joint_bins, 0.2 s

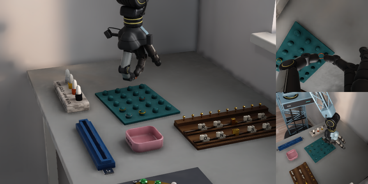R joints 1 41 22 110 -26 31 -13, 664 177 833, 3 3 -100, 63 78 4, 13, tips 0 -21 158, 30 117 162, 0 15 160, -30 121 160. Torso joints 485. Base. Camera 376 -1213 1390, 19 90 -40, 98 -21 0

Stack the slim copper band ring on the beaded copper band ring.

129 113 128 151 129 119 131 0 128 128 128 128 128 128 128 128 128 128 128 128 128 128 128 128
